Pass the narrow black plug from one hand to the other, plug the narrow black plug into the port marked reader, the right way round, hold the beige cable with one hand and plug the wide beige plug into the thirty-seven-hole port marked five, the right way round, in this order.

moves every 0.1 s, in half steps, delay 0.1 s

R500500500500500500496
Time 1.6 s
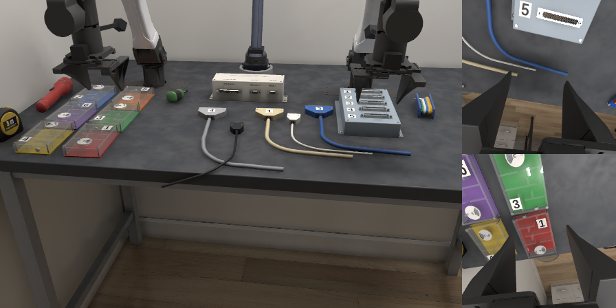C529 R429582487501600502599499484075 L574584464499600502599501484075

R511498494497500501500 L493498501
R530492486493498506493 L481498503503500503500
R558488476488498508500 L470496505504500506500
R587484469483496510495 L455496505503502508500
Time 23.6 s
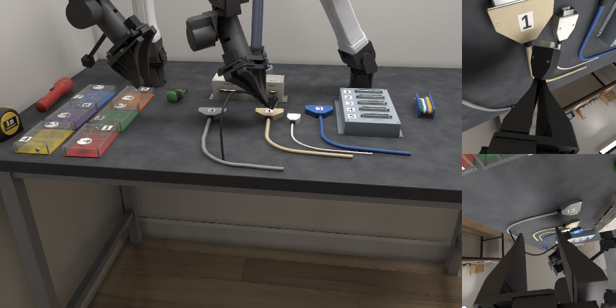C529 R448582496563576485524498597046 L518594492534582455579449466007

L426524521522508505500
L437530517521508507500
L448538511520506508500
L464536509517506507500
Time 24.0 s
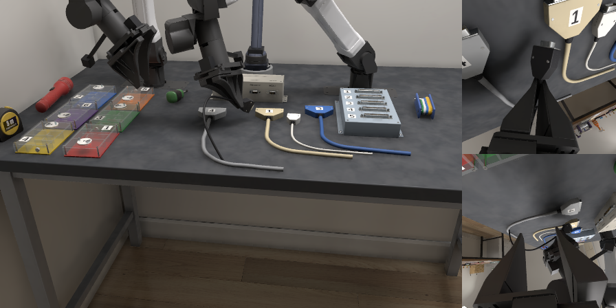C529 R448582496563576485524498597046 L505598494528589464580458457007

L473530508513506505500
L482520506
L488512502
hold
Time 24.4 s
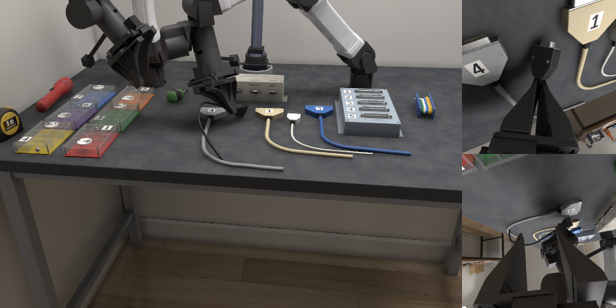C529 R448582496563576485524498597046 L501602495525592469580463453007

hold
L494510500508502501500
L494510498514504504500
L499512497522506505500
L507512494526508504500
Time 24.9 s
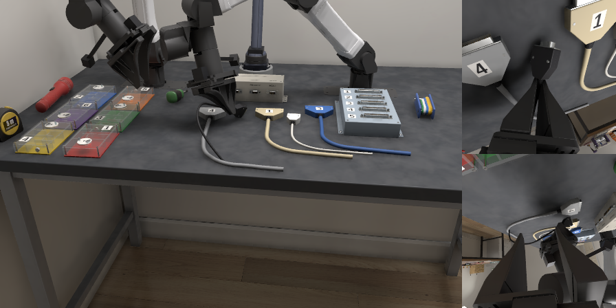C529 R448582496563576485524498597046 L501602495523594473579466450007

L508510492531508504500
L506510492530506506500
L505510493526506504500
L506510496523506503500
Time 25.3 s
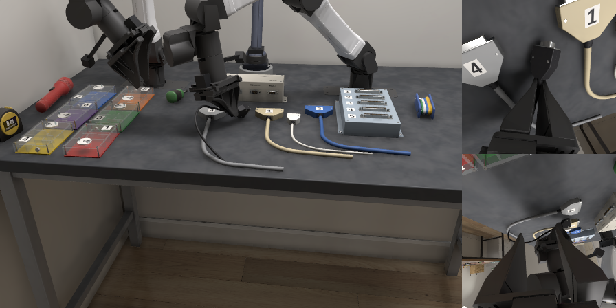C529 R448582496563576485524498597046 L503603494519598490578479441007

L503510497518506503500
L503508497514504502511
hold
hold
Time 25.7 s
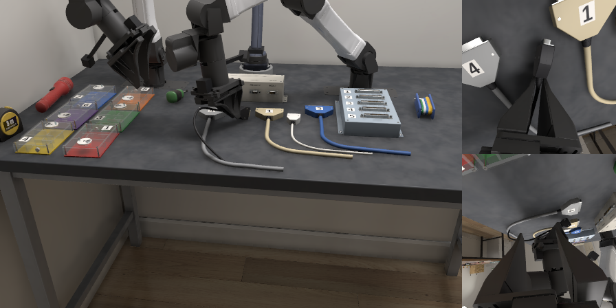C529 R448582496563576485524498597046 L503603494517599499576486437018

hold
hold
hold
L501510498508500501500
L496512498511502505500
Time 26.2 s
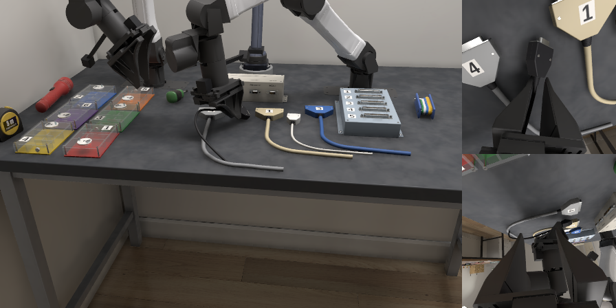C529 R448582496563576485524498597046 L503603494517599499576486437018

L496512498517502507500
L496512500520504510500
L496512500521504511500
L495514502521504511500
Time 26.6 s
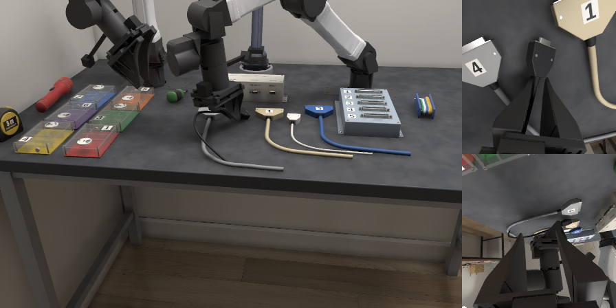C529 R448582496563576486524498597046 L502604494512599507576496435018

L495516502521504511500
L494514500521504511500
L492512499520504510500
L494510498518502510500
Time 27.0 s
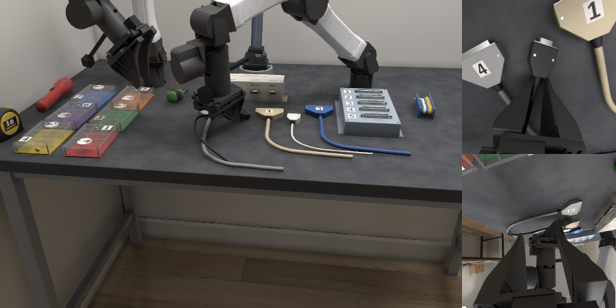C529 R448582496563576486524498597046 L501606495505598520574510433018

L498510499515502506500
L500508500511502505500
hold
hold
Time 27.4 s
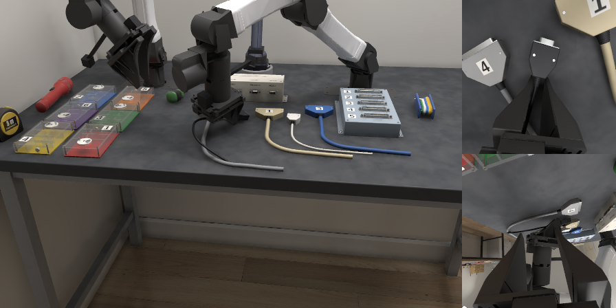C529 R448582496563576486524498597046 L500607495501596528572519433018

hold
L503508499503498499483
hold
hold
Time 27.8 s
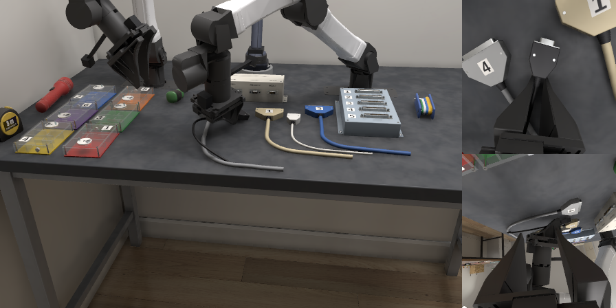C529 R448582496563576486524498597046 L500606495500596528571520433007

hold
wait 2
L510498502500492496500
L517488505499486491500
L524478510499478487500
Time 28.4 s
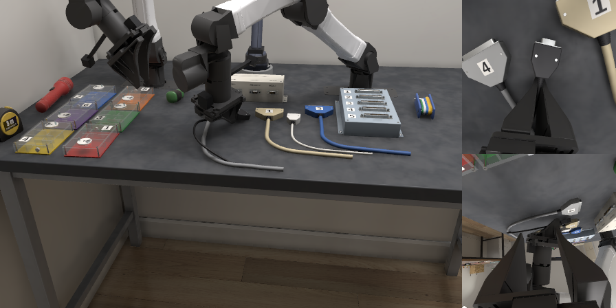C529 R448582496563576486524498597046 L501606496501596528573518435005

L521468511497472486500
L521462513495468487500
L519466512493468491500
L521476513494468489500
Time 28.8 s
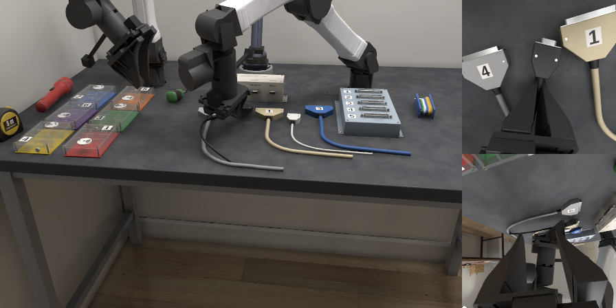C529 R448582496563576486524498597046 L504604499506595529585511448005

L523486512493468486500
L525492513493468486500
L525492513495468487500
L523492512495468487500
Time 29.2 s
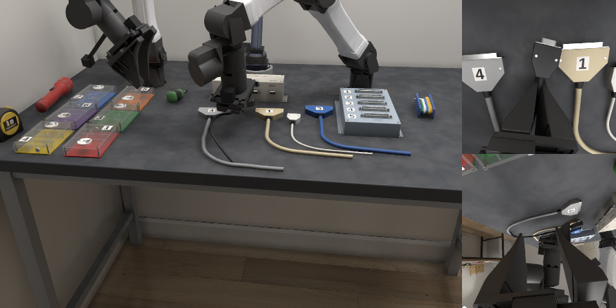C529 R448582496563576486524498597046 L508603503509595529594502466005

L521494513492470488500
L518494525495476491500
L515496537496482494500
L511498537
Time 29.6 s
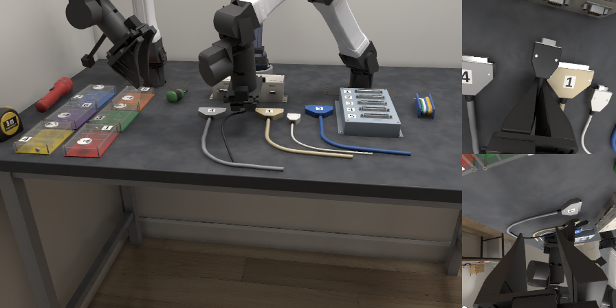C529 R448582496563576486524498597046 L512603508512595530598493483005

L503498534497496501500
L498496521498498504500
hold
hold
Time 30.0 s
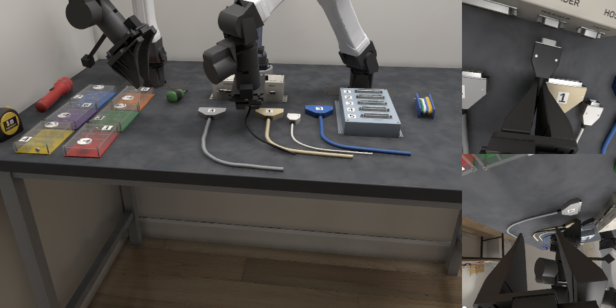C529 R448582496563576486524498597046 L514604513512595530599492486005

hold
L494494504503500503500
L494498504507500503500
L495498507510500502500
L494500508513500501500
L496504509515500500500
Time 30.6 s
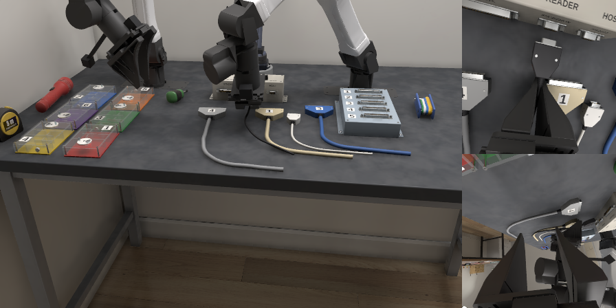C529 R448582496563576486524498597046 L514603513511594532599493485005

L498506510515500500500
L499504508515500500500
L500500506513500501500
L498500504510500502500
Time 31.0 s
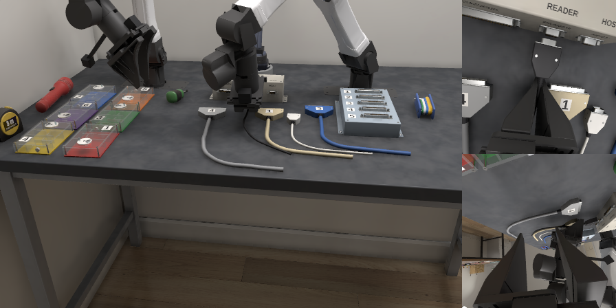C529 R448582496563576486524498597046 L513604515511591539599494484005

L500500504508500501500
hold
hold
hold
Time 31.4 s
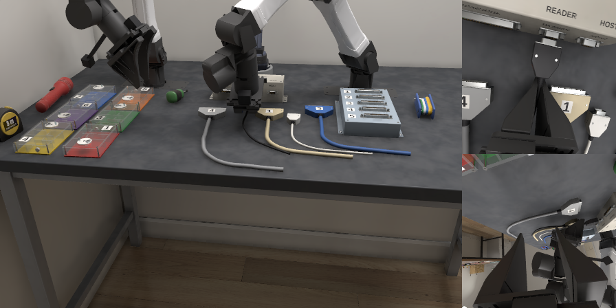C529 R448582496563576486524498597046 L513604516510590542599496484005

L507506505509496495500
L513508510512494492500
L511504511
L506500511506496496500
L502496512505498498500
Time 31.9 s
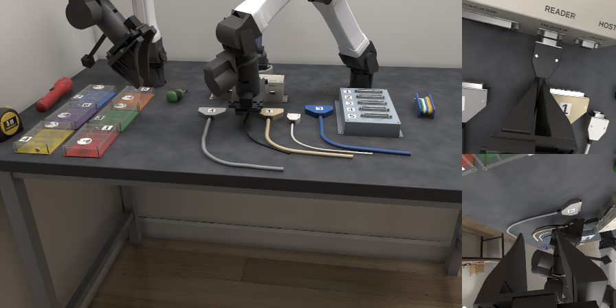C529 R448582496563576486524498597046 L513604516511589544599495485005

L502494512502498501500
L500492511
L499490513501498503500
L502490516504498502500
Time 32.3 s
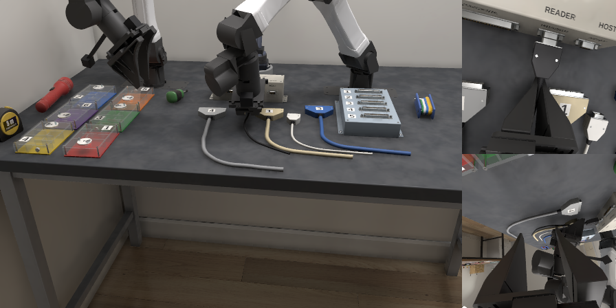C529 R448582496563576486524498597046 L513604516511589544599495485005

L502488520506498500500
L502488520
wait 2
L502488520513498495500
L503488523521496491500
L504482532524496490500
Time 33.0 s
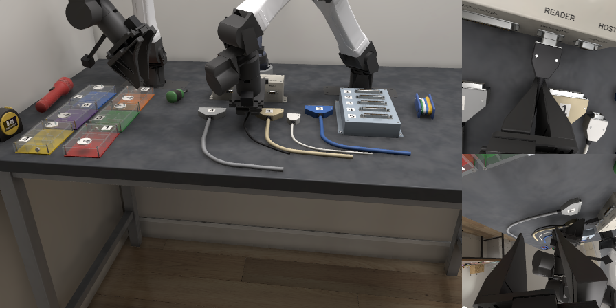C529 R448582496563576486524498597046 L513604517510589543599496486005

L505476541523496492500
L505474541522494494500
L506472544
L506468548525494493500
L507464551
L509468551523494492500
L511470552521496491500
hold
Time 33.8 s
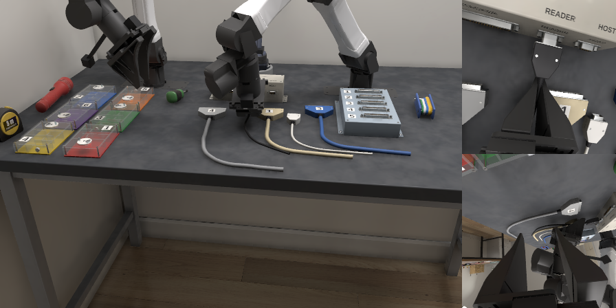C529 R448582496563576486524498597046 L514604517512588546599494486005

hold
L517462563526494489500
L522452576531492487500
L526442593539494484500
L529438607545494480500
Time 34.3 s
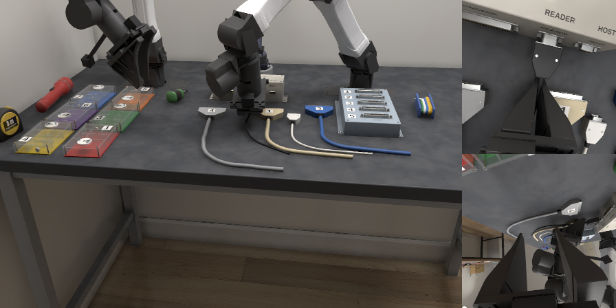C529 R448582496563576486524498597046 L514604518511589545599494487005

L528436609548494479500
L529436607
hold
hold
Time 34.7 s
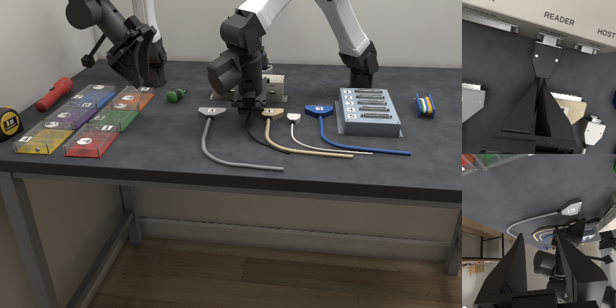C529 R448582496563576486524498597046 L514604518510589545599495488005

hold
L518428612550492478500
L513424620554486479500
L509428623556488480500
L511434624557492478500
L521440617553500477500
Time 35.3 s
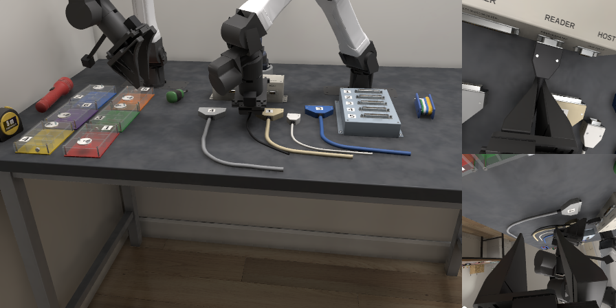C529 R448582496563576486524498597046 L514604519509589546599496489005

L531446608548504474500
L533440607546502474500
L530434610548498474500
L521426617553490477500
L511422624559486479500
L510424628
L514430627558492476500
L524438618552498474500
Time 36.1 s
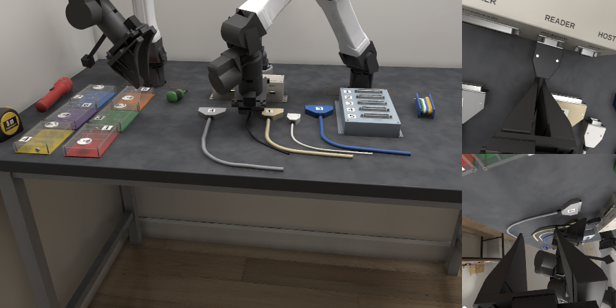C529 R448582496563576486524498597046 L514604519509589545599496489005

L533444609548504474500
L528440609549500475500
L526434610551496476500
hold
L526434610
hold
hold
L525448595543500479500
L524464577536502482500
L517478557525502487500
L511492537516504492500
L506500522509504495500
L502506510503504497500
L503508508
L504506510
L508500523509504495500
L511494535514504493500
L512494538515504491500
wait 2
R503504503 L510500513507504494500
L506506492499504497500
L499512476494504500500
L496516464488504504500
L493516465485504505500
L494514467488504504500
L501508483493504501500
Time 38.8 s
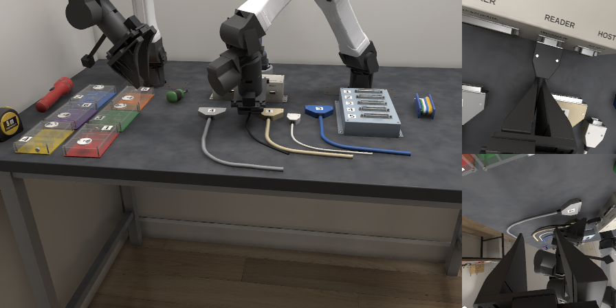C529 R448582496563576486524498597046 L514605517509589544599496489005

L503502497498504499500
L505502498
hold
L506504496
hold
L507504494498502499514
hold
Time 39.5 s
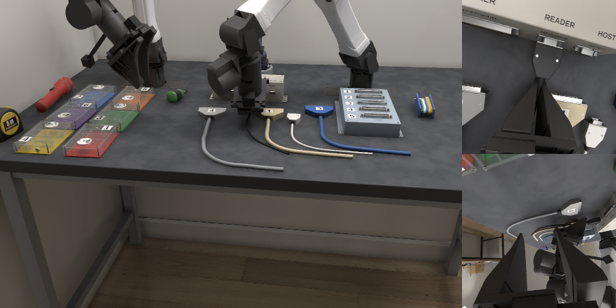C529 R448582496563576486524498597046 L514605518509589545599496488006

L505502498
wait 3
L503488488496504498500
L502470475496504500504
L503446456497502512500
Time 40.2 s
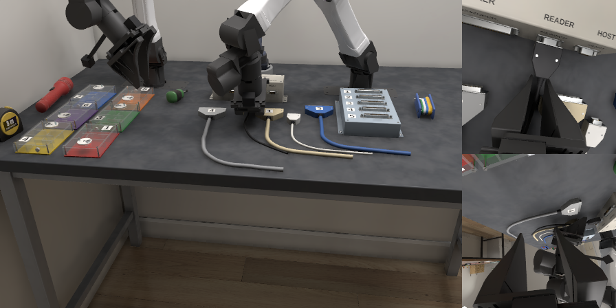C529 R448582496563576486524498597046 L514604517510589545599495488019

L509436441499498523500
L522450431498498530500
L530470432497498533503
L529488441495500533500
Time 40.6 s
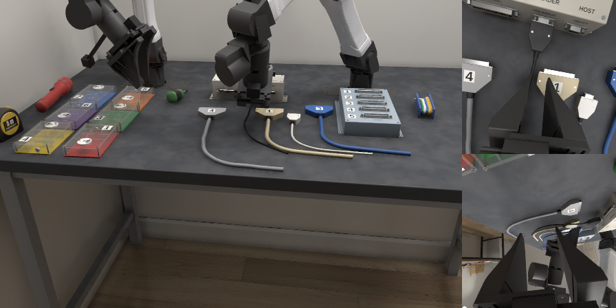C529 R448582496563576486524498597046 L516596508500590544599506488023

L524498452495500528500
L518502466495500522500
L514500478496500516500
L508496486
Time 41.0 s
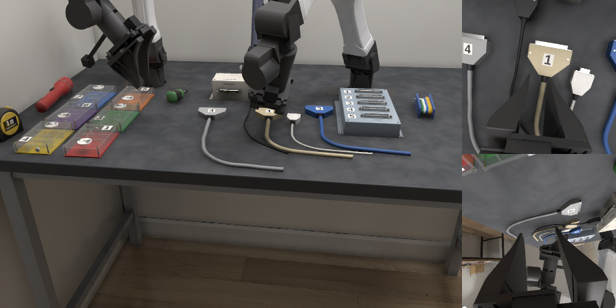C529 R448582496563576486524498597046 L521597498486589542597521488026

hold
hold
hold
L498518490506498502500
L499542487512498498500
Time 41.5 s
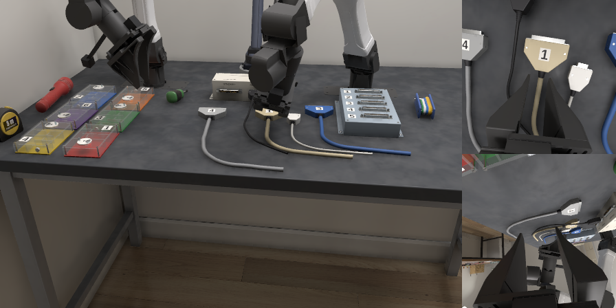C529 R448582496563576486524498597046 L522597497484589542596523487026

L497558497512498496500
L495554511508500497500
L495534511
L496520509
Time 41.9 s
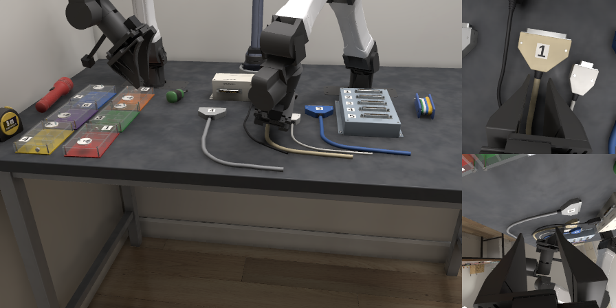C529 R448582496563576486524498597046 L522605496486588546597522489026

hold
L498512510505500498500
hold
hold
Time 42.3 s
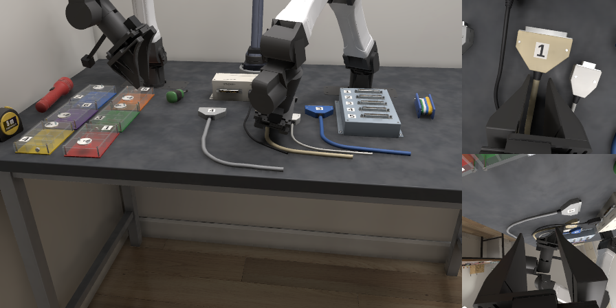C529 R448582496563576486524498597046 L522606496485588546597522489026

L495512513
L494516515505500498474
L496516516
hold
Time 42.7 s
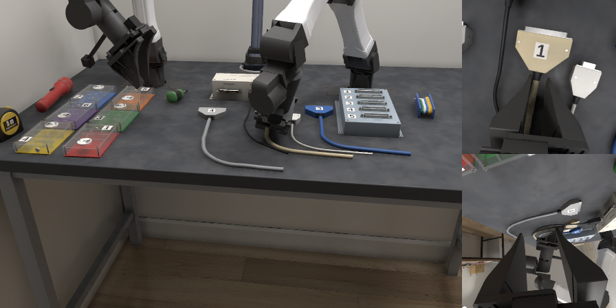C529 R448582496563576486524498597046 L522606497485587546597522489011

hold
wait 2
L497514512503500497510
L497514512503500497506
hold
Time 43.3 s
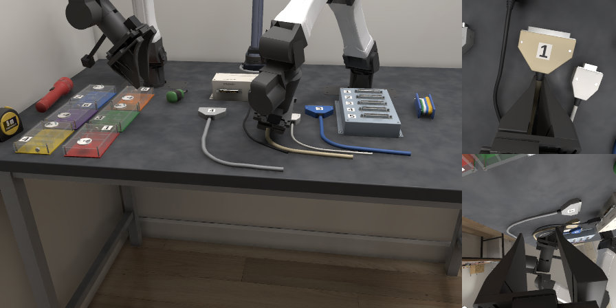C529 R448582496563576486524498597046 L522606497485587546597522490018

hold
L501516509
L500518511
L500520511
L501526509
L501526509502502496484
hold
L501526509
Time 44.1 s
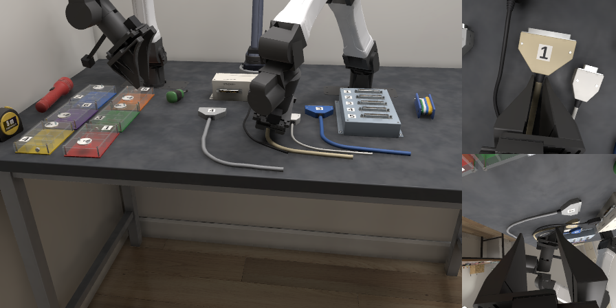C529 R448582496563576486524498597046 L522607497486587546597521489011

hold
L500526506501500498500
L500526506
hold
